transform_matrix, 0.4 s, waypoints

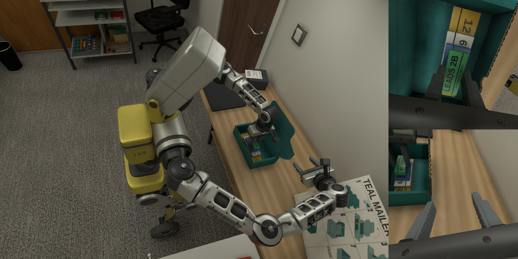R 584 -237 152, 21 82 -53, 94 -2 35, 60. L 467 -48 71, 0 0 -100, -100 0 0, 26. Base. Camera -23 -491 919, 21 55 -81, 96 -27 7
right matrix: -0.277 0.937 0.214 0.584 0.574 -0.017 0.819 -0.237 0.771 0.349 -0.533 0.152; gripper: 0.060
left matrix: 0.005 -1.000 -0.001 0.467 -1.000 -0.005 -0.001 -0.048 0.001 0.001 -1.000 0.071; gripper: 0.026
base: 0.000 0.000 0.000

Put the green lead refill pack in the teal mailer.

left matrix: 0.004 -1.000 -0.001 0.467 -1.000 -0.004 -0.001 -0.047 0.001 0.001 -1.000 0.061; gripper: 0.016
